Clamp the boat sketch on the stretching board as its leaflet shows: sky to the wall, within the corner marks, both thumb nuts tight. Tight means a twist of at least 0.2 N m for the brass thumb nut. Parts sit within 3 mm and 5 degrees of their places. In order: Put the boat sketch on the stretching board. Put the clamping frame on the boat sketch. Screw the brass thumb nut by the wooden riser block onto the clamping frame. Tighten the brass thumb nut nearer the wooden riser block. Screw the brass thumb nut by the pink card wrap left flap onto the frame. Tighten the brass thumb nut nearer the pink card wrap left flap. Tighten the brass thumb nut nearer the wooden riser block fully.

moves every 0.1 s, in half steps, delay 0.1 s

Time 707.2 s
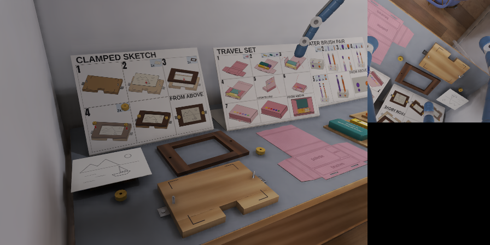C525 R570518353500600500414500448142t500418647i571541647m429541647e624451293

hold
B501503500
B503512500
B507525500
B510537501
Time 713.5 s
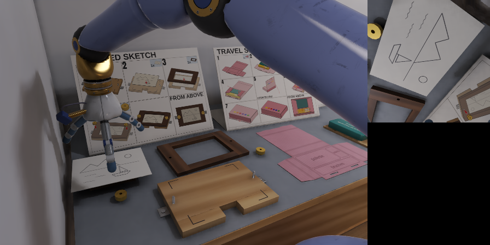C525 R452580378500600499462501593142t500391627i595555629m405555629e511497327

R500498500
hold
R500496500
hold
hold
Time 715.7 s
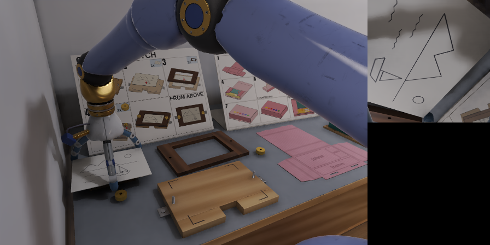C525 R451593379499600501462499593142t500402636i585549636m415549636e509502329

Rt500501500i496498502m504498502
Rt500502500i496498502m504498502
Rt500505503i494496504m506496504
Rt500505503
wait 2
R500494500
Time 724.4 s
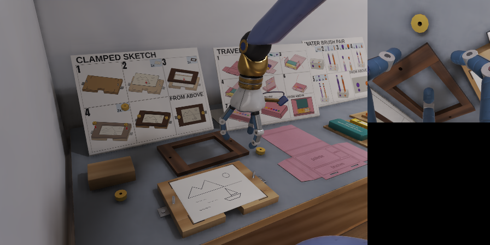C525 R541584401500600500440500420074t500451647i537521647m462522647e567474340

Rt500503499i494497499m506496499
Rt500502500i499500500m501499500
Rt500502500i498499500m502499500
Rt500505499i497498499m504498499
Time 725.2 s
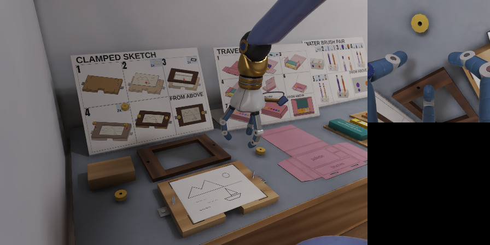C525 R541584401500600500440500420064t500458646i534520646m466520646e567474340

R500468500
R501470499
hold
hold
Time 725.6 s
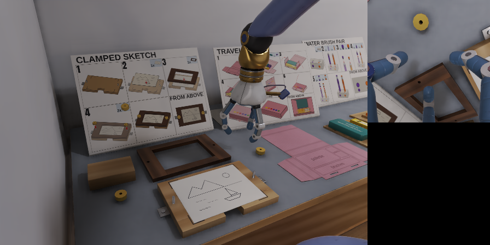C525 R541579401500600500440500420066t500459646i536520646m465520646e568472338

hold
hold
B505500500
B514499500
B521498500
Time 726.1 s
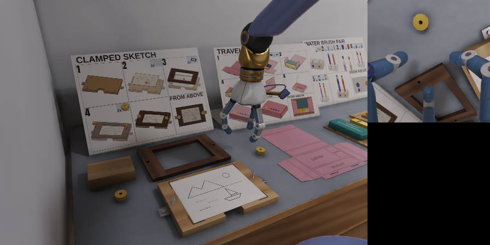C525 R541579401500600500440500420066t500459646i536520646m465520646e567472338

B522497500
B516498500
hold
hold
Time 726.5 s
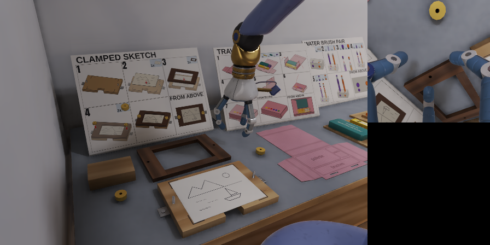C525 R537579409500600500440500420066t500459646i536520646m465520646e564472346

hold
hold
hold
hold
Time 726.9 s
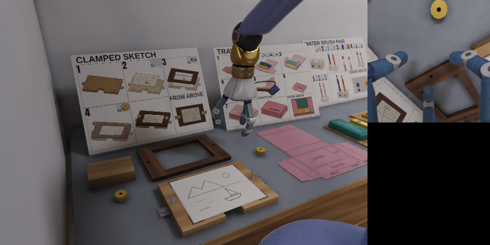C525 R537579409500600500440500420066t500459646i536520646m465520646e564472346

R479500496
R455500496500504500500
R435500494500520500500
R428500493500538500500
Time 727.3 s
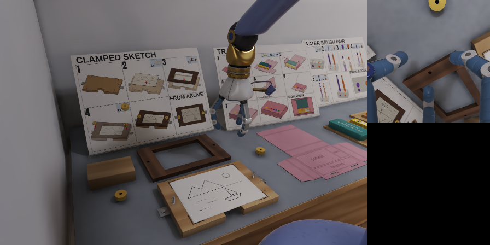C525 R533579408500600500439500421066t500459646i536520646m465520646e562473346

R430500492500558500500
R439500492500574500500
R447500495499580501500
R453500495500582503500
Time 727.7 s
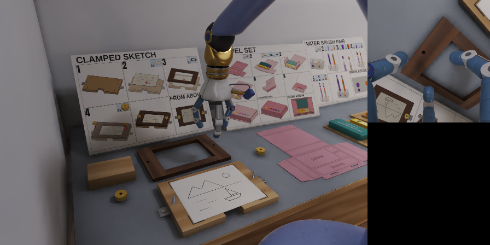C525 R519579407500600500414500449066t500459646i536520646m465520646e552474346

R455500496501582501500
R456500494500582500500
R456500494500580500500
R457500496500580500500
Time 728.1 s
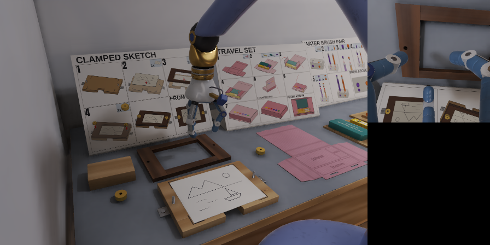C525 R509579406500600500400500506066t500459646i536520646m465520646e544476345

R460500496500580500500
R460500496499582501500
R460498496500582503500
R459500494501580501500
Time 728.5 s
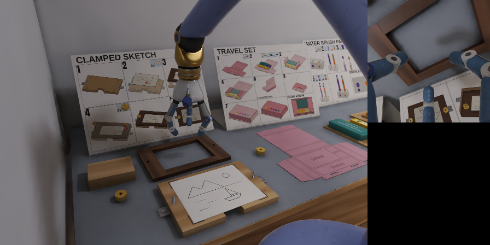C525 R501579405500600500420500560066t500459646i536520646m465520646e536478343

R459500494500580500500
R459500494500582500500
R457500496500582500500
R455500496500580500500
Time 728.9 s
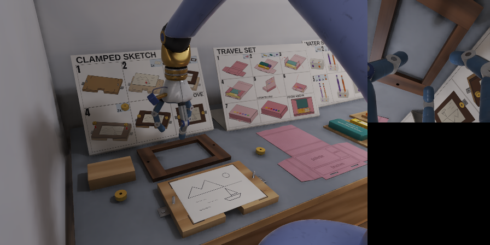C525 R492579404500600500467500595066t500459646i536520646m465520646e528481341

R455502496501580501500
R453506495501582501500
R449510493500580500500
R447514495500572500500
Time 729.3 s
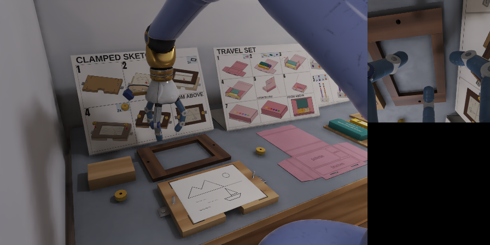C525 R483580403500600500525500597066t500459646i536520646m465520646e520485339

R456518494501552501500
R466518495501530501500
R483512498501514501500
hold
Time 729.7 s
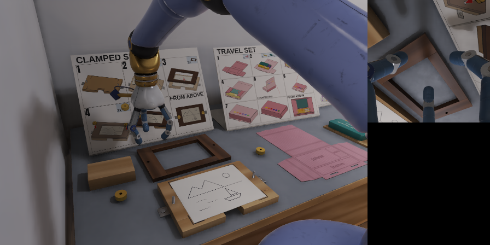C525 R473583402500600500560500580066t500459646i536520646m465520646e513491338

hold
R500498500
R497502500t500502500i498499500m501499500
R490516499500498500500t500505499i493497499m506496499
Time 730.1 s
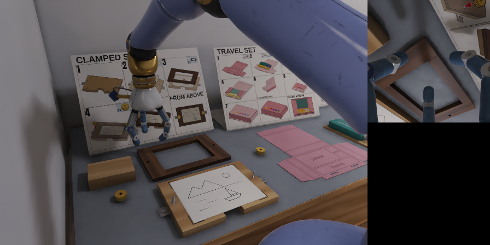C525 R473584402500600501562500578066t500459646i536520646m465520646e513492337

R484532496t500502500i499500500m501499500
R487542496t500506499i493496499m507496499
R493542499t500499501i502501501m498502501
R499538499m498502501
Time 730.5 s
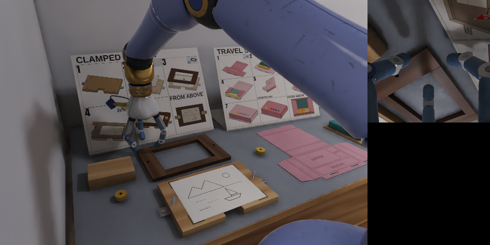C525 R470591401500600500562500579055t500464646i530518646m470517646e511495338

R500528500
R501514499
R500504500
hold
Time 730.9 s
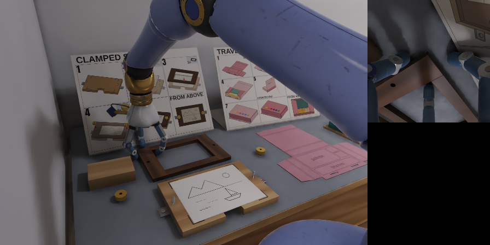C525 R470595401500600501562499579060t500461647i533519647m467519647e510498339

Rt500503500i498499500m502498500
Rt500506500i496497500m504497500
Rm504497500
Rt500506500i496497500m505498500
Rt500506500i496498500m505498500
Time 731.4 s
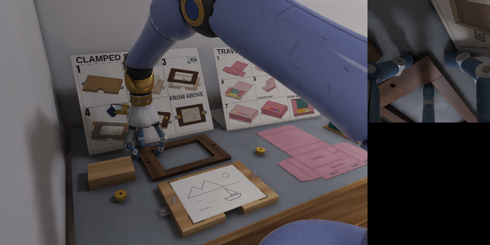C525 R470595401500600501562499579051t500467647i529516647m470517647e510498339

Rt500501500i496498500m505498500
Ri496498500m504497500
Ri496498500m500499500
Ri496498500m499500500
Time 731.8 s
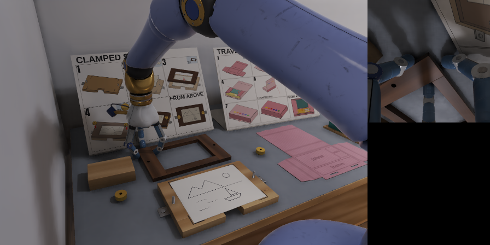C525 R470595401500600500562500579045t500468647i524514647m473516647e510498339

Ri496498500
Ri496498500
Ri496497500
Ri496497500
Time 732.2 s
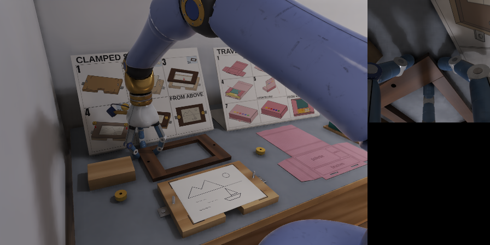C525 R470595401500600500562500579041t500468647i520512647m473516647e510498339

Ri496497500
Rt500506498i495497497m506496498
Rt500515495i484491491m518490493
Rt500519493i481489488m522487490
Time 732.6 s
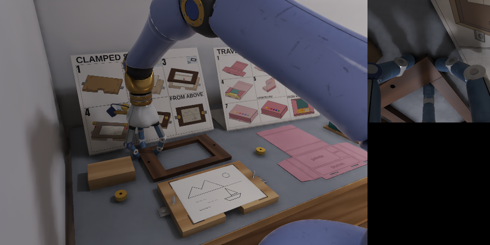C525 R470595401500600500562500579037t500470646i516509646m474515646e510498339

hold
Rt500516494i483490490
hold
Rm520487490
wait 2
R500490500499498499500
R499478501496498496500
R499468501494500492500
R496464502493500490500
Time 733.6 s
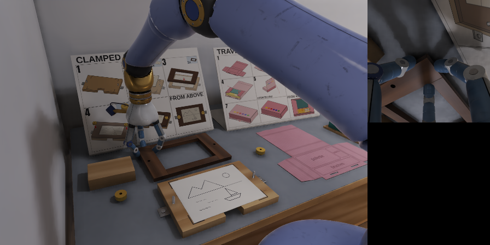C525 R470593401501600499561500579034t500471646i515508645m475515646e510498340

R496460502493500490500t500518493i483491490m521485489
R499460499494500492500t500520492i480490488m524484487
R503456494496500493500t500522490i478488486m527482484
R508452483t500523489i477488485m528481483
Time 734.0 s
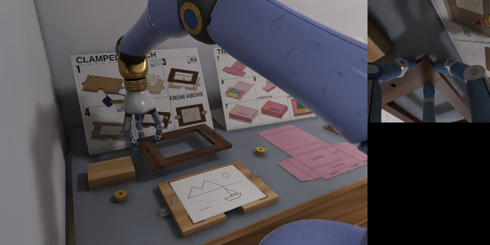C525 R469586401507600495561500579034t500471646i514508645m475515646e510500341

R521466460499502499500t500523490
R535484434t500522490
R541496418
R544498415500502497500
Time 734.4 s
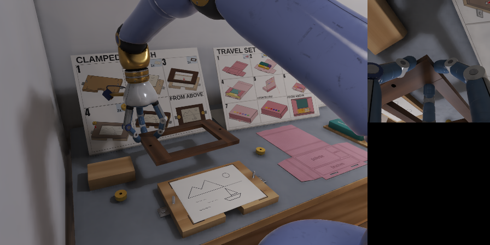C525 R473579393508600494562500579033t500472646i514508644m475515646e512490335

R544500418500504497500
R543500419
R539500429
R535500437499502499500i478488486
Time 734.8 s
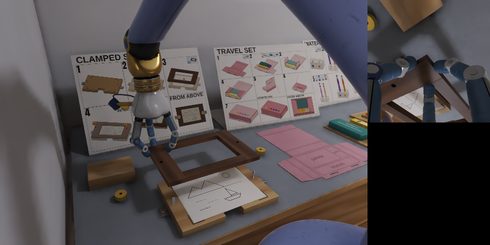C525 R482580376508600494563500578033t500472646i514508644m475515646e517476323

R528502447
R524504454
R517508464
R513508474
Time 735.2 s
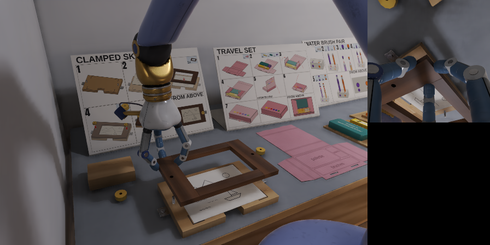C525 R489580365507600494564500577033t500472646i514508644m475515646e522469316

R508506486
hold
R500498500498500496500
R500498500
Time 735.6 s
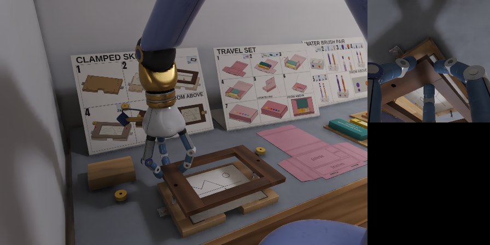C525 R491582361508600494564500577033t500472646i514508644m475515646e523468314

Ri479488487m527480482
R500500500500500500500
R499506501
R496514502e487508499
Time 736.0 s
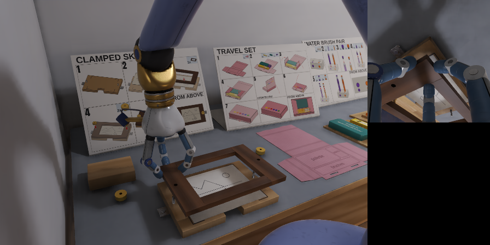C525 R491582361509599493564500577033t500472646i514508644m475515646e523468315

R494518503500502500500
R496516502
R499508501
R500502500501500499500
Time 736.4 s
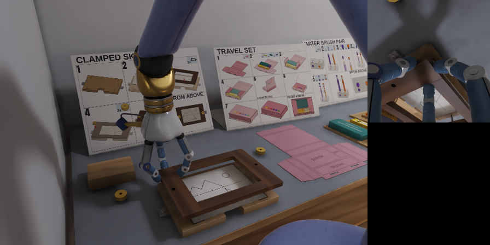C525 R490585362508599493564500576033t500472646i514508644m475515646e520470315

Ri479489488m528479482
hold
R500500500500500500500
hold
R500500500501500501500
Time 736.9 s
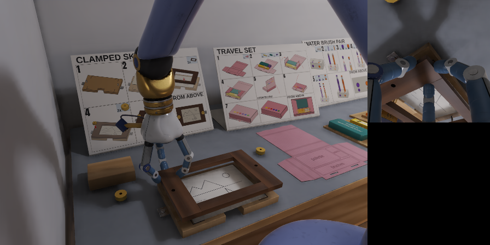C525 R489585362508599494564500576033t500472646i514508644m475515646e520470315

R500504500
R500510500
R501516501
R501518501
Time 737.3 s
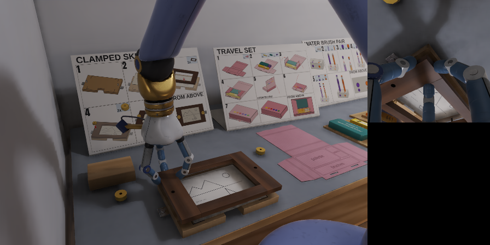C525 R489587362507600495564500576033t500472646i514508644m475515646e520471315

R500518500
R500516500t499523490i480489489
R500512500
hold
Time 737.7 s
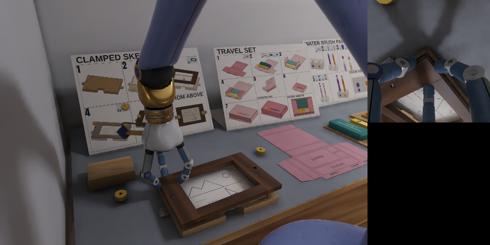C525 R490590362508600495564499576033t500472646i514508645m475515646e518472317

hold
R500490500
R500478500
R500470500
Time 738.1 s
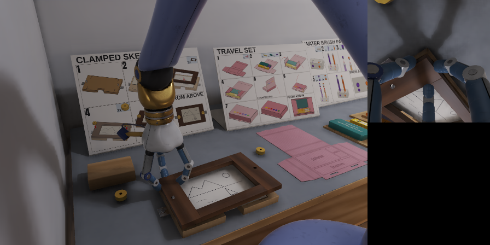C525 R490590362508600495564499576033t500471646i514508645m475514646e518472316

R501472499500500503500
R501482499500500506500
R501494499503498508500
R503500500502498510500
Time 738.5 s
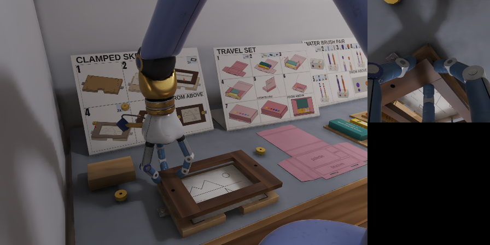C525 R490585362505600495564501577033t500472646i514508645m475514646e521469315

R503502500502500510500
hold
R500500500501500501500
Ri481490489
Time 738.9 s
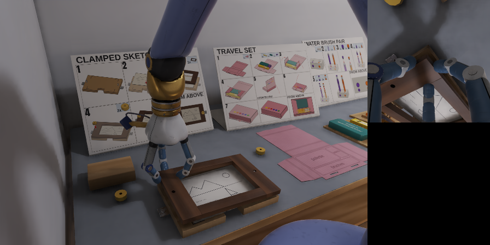C525 R490586362498600497564504577033t500472646i514508645m475514646e524468315

hold
R500496500
R500490500
R500484500
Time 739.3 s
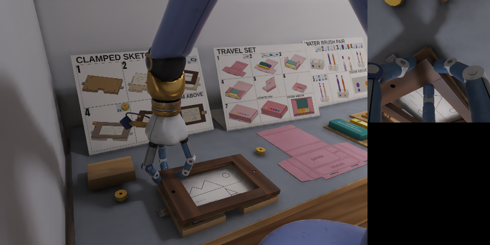C525 R490586362498600497564503577033t500472646i514508645m475515646e525467315

R500480500
R500480500
R499494499500500494500
R499510499500500492500
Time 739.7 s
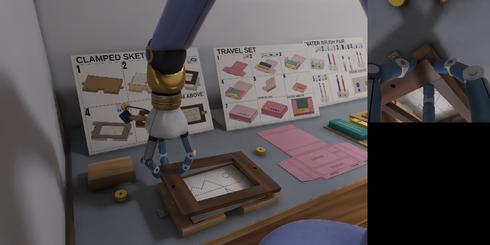C525 R490582362498600497564503577033t500472646i514509645m475515646e526466314

R497518500498500490500
R500516500500500492500
Rt499523489i482490490m529479481
hold
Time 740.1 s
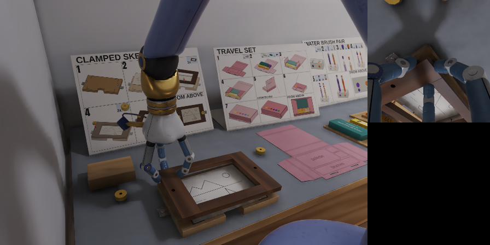C525 R489585362504600497564500577033t500472646i514509645m475515646e522469314

hold
R500500500
hold
R500500500500500497500
R500500500500498494500
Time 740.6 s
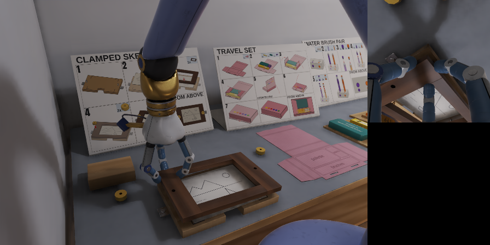C525 R490586362504600497564500577033t500472645i514509645m475515646e522469314

R500504500
R499510501500500497500
R500514500
R500518500
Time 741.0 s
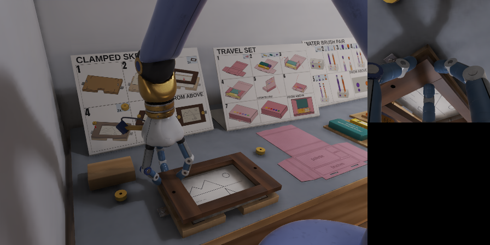C525 R489587362506600497563498577033t500472645i514509645m475515646e521470315

R500518500
R500516500
R500510500
Rt499522490i483490491m529479480
